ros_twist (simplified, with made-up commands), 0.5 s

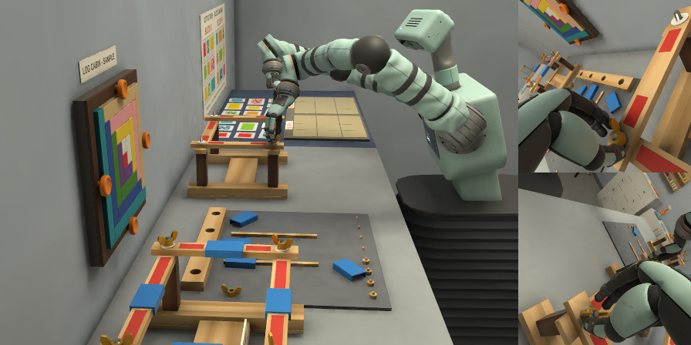R 597 -153 183, 10 0 -99, -34 94 -3, 21, tips 13 23 105, 18 56 105, 4 56 105. L 590 148 177, 2 -1 -100, -38 -93 0, 21, tips 13 -22 104, 18 -56 106, 4 -56 105. Base. Camera 513 1709 625, 7 -94 -33, -100 -7 0

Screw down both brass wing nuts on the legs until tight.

right_twist: {linear: {x: 0.001, y: 0.007, z: -0.009}, angular: {x: 0.08, y: 0.15, z: -1.56}}
right_gripper: {position: 0.021}
right_thumb: {thumb_x: 0.000, thumb_y: 0.000, thumb_z: 0.000}
right_index: {index_x: 0.000, index_y: 0.000, index_z: 0.000}
right_middle: {middle_x: 0.000, middle_y: 0.000, middle_z: 0.000}
left_twist: {linear: {x: 0.003, y: 0.002, z: 0.001}, angular: {x: 0.01, y: 0.02, z: -1.91}}
left_gripper: {position: 0.021}
left_thumb: {thumb_x: 0.000, thumb_y: 0.000, thumb_z: 0.000}
left_index: {index_x: 0.000, index_y: 0.000, index_z: 0.000}
left_middle: {middle_x: 0.000, middle_y: 0.000, middle_z: 0.000}
cmd_vel: {linear: {x: 0.000, y: 0.000}, angular: {z: 0.000}}
